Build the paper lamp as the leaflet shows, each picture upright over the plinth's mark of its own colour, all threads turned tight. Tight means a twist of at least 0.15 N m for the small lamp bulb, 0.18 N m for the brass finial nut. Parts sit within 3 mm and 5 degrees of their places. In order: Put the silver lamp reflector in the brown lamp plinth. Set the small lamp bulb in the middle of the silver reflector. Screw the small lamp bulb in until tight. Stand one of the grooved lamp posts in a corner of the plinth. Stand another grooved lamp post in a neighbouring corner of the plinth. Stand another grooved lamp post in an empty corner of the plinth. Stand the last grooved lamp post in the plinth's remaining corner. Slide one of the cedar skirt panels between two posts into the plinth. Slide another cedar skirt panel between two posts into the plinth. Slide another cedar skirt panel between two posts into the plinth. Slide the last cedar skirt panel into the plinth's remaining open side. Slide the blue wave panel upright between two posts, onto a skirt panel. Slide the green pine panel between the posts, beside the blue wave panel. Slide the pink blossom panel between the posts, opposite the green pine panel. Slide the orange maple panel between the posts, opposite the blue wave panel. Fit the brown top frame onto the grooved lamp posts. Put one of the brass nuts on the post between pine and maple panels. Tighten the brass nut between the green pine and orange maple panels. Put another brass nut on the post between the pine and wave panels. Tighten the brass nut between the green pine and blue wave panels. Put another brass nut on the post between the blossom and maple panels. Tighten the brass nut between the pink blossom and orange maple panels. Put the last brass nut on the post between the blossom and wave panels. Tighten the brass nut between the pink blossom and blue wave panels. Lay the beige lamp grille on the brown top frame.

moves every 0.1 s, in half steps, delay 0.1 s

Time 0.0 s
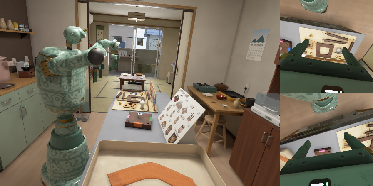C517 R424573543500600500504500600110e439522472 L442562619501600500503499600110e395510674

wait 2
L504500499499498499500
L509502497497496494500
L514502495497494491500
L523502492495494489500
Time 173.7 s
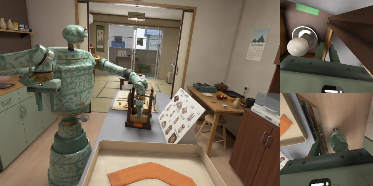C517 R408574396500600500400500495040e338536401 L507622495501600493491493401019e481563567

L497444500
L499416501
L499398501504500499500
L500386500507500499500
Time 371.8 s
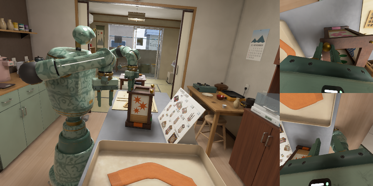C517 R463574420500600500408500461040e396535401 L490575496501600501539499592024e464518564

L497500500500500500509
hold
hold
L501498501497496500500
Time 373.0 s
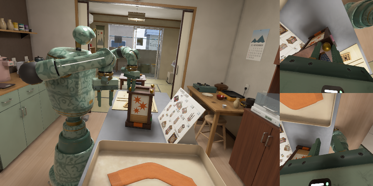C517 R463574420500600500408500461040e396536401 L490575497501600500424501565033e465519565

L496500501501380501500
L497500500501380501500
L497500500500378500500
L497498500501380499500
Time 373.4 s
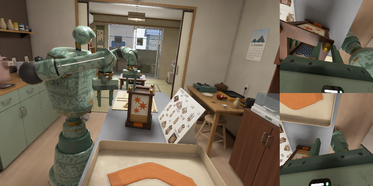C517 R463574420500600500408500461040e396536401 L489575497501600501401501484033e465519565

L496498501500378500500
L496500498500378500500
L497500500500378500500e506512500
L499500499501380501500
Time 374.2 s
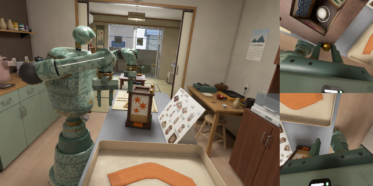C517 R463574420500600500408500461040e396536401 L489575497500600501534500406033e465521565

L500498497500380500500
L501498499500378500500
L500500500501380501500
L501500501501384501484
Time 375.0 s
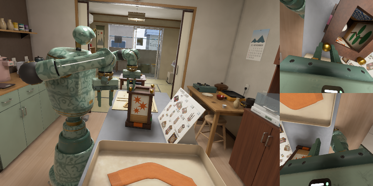C517 R463574420500600500408500461040e396536401 L490575496500600500599500512024e466523565

L497498500500538500500
L497500500500582500490
L496500501500608500500
L496500501499612499500
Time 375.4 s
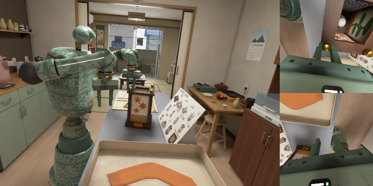C517 R463574420500600500408500461040e396536401 L489575496500600501597500475024e466523564

L497500503497614500500
L497500503500614500500
L499500501500612500500
L499500501499614499500
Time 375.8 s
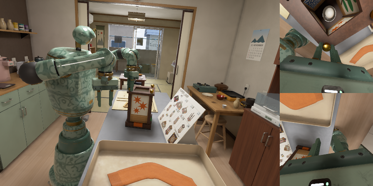C517 R463574420500600500408500461040e396536401 L489575497500600501547501412024e465521565

L500500503499614499500
L500500503497614500500
L500500503499614501500
L501500501497614500500
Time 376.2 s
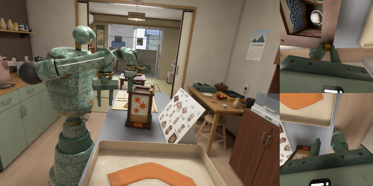C517 R463574420500600500408500461040e396536401 L489575497500600502469502405024e465520565

L500500500499616499500
L501500501499614499500
L501500501500612500500
L500500500500612500500
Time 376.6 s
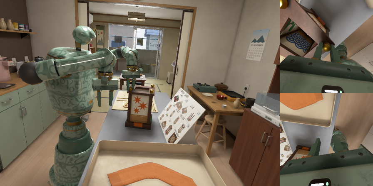C517 R463574420500600500408500461040e396536401 L489575497501600501409502459024e465519565

L501500499500614500500
L501500499499616501500
L501500499499614501500
L501500499497612500500
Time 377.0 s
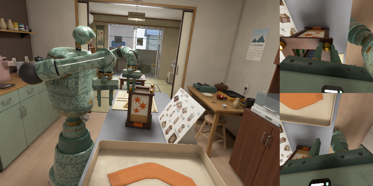C517 R463574420500600500408500461040e396536401 L490575497501600501408501539024e464518565

L501500499499594499500
L500500497500574500500
L500500497500562500500
L499500499499560499500
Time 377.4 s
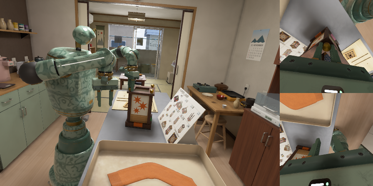C517 R463574421500600500408500461040e396536401 L490575497501600501449500586024e464518565

L499500499499560499500
L500500497500558500500
L499500499500540500500
hold
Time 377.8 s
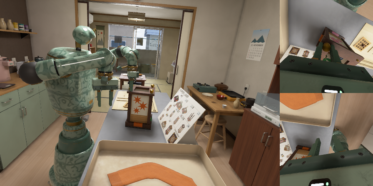C517 R463574421500600500408500461040e396536401 L490575497501600501487499599025e464518564

hold
L503500500499518501500
L503500500499530501500
L503500500499522501500
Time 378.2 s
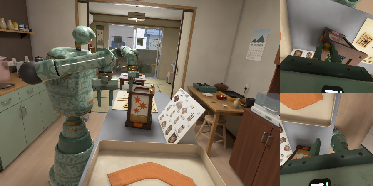C517 R463574420500600500408500461040e396536401 L490575497500600500497500600025e464518564

L503500500499510499500
hold
hold
L501500499500500500515
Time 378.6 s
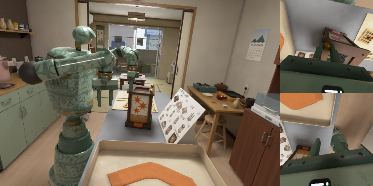C517 R463574420500600500408500461040e396536401 L490575497500600500504500600024e464518565

hold
hold
L499498501
hold
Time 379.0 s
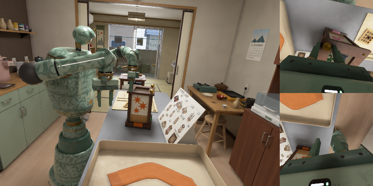C517 R463574420500600500408500461040e396536401 L490575497500600500504500600039e464518564

L499496501500498500500
L499492501500492500500
L500476503500478500500
L500460508500462500500
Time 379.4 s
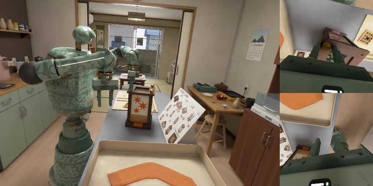C517 R463574420500600500408500461040e396536401 L490574497500600500500500600039e464518564

L502454526500450500500
L506460550500444500500
L509478582500448500500
L511496608500454500500e528488611
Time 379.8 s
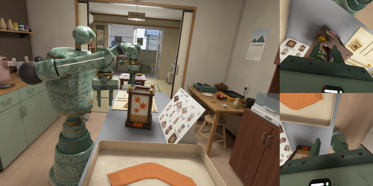C517 R463574420500600500408500461040e396536401 L491566504501600500464500593039e464513570

L512508621501458501500e525500622
L514516622501458501500
L512522621501460501500
L512526621501460501500
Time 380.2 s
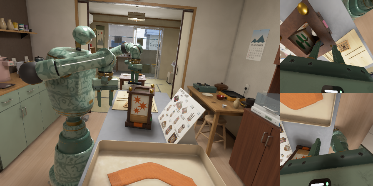C517 R463574421500600500408500461040e396536401 L494568528501600499437501578039e469511594

L514534622501460501500
L514540619501460501500
L514544616501462501500
L514546616501462501500
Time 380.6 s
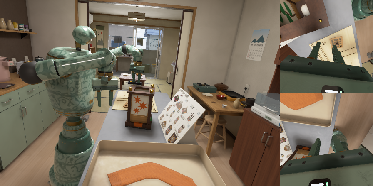C517 R463574421500600500408500461040e396536401 L497575553501600499418501557039e467515617

L512546618501462501500
L513546615501462501500
L513546615501462501500
L514546614503462500500
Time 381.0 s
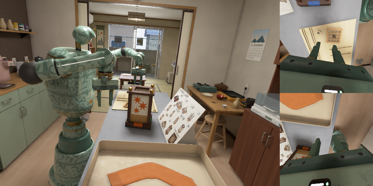C517 R463574421500600500408500461040e396536401 L500585577500600499405500532039e462521636

L514544614501462499500
L514544614500462500500
L513546615500462500500
L514544614500462500500
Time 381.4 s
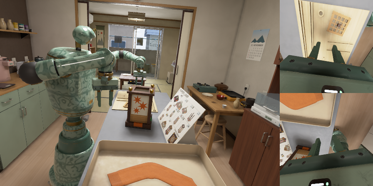C517 R463574421500600500408500461040e396536401 L503595601500600499400500505039e453529650

L514544614501462499500
L514544614503460500500
L515546615503460500500
L515546615500462500500
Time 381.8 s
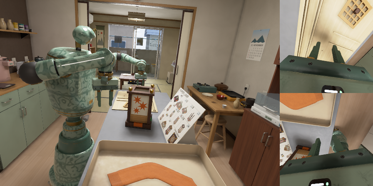C517 R463574421500600500408500461040e396536401 L506604625500600500403500477039e444535659

L514544614500462500500
L514544614501462499500e487512510
L515546615501462499500
L517544614501462499500
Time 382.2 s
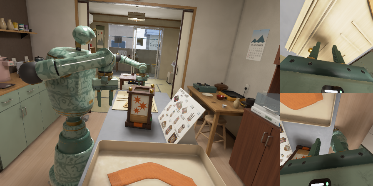C517 R463574421500600500408500461040e396535401 L508614649500600500413500451039e440540663

L514542608501464499500
L516538598501468499500
L512528574501474499500
L509518550501482499500
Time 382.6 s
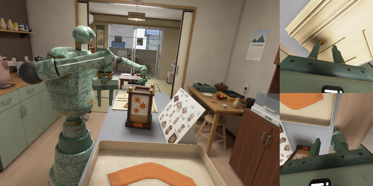C517 R463574421500600500408500461040e396535401 L511623671499600500428500431039e442544661

L505508523
hold
hold
hold
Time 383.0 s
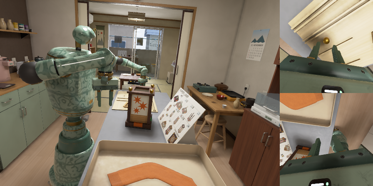C517 R463574421500600500408500461040e396535401 L511624675500600501432500427039e444546660

hold
hold
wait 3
L499514499500504500500
L499530499501510501500
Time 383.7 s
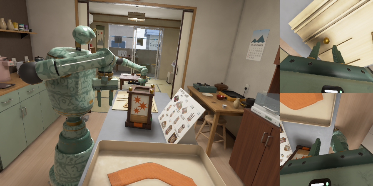C517 R463574421500600500408500461040e396535401 L512624675500600501432501427039e444546660

L499548501501512501500
L499556501503512500500
L499546501503508500500
L499530501
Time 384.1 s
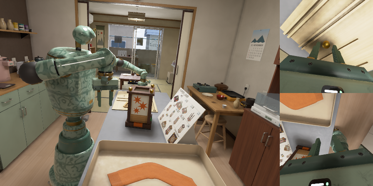C517 R463574421500600500408500461040e396535401 L511635675499600502426501433039e447551658

L500512500
hold
hold
hold
L499500501500500500478
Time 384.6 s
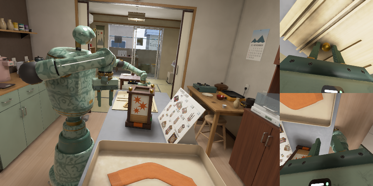C517 R463574421500600500408500461040e396535401 L511637675499600502425501434039e448553656

hold
hold
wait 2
L499500499500500500490
hold
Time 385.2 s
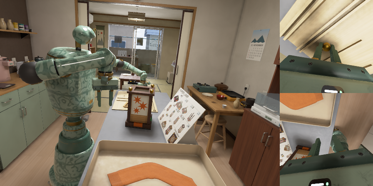C517 R463574421500600500408500461040e396535401 L511637675499600502425501434024e448553656

hold
hold
L499488499
L499474493499496499500
L496456473499486499500
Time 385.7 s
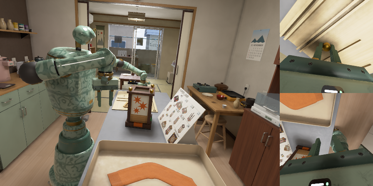C517 R463574421500600500408500461040e396535401 L511636675499600502425501433024e447552657

L493444449499474501500
L488438420499458501500
L486440398499446501500
L482442385499440501500
